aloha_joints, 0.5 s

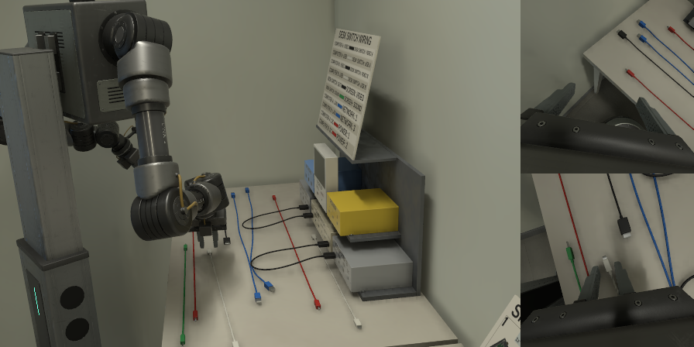R joints -17 25 -26 117 -42 -57 24, 267 -144 838, 25 34 -91, 81 -59 0, 27. L joints -29 40 -21 130 10 -57 36, 333 320 929, 62 0 -79, 0 -100 0, 110. Torso joints 927. Base. Camera -509 -1403 1486, 58 76 -29, 78 -62 -5
[-0.503, 0.699, -0.373, 2.270, 0.179, -0.996, 0.620, 1.00, -0.294, 0.444, -0.458, 2.034, -0.727, -0.995, 0.419, 0.24, 0.927, 0.000, 0.000, 0.000]

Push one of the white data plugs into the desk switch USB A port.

[-0.501, 0.700, -0.374, 2.269, 0.176, -0.997, 0.624, 1.00, -0.282, 0.431, -0.481, 1.940, -0.651, -0.940, 0.301, 0.24, 0.927, 0.000, 0.000, 0.000]
